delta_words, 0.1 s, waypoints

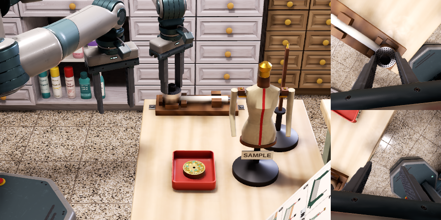R -144 778 1200, 0 100 0, -94 0 -34, 70. L 4 844 1401, 0 100 0, -75 0 -66, 46. Camera 924, -1 55 83, 100 2 0

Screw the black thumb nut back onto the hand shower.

R right 0 tipaway 0 L up 18 away 1 tipaway 0
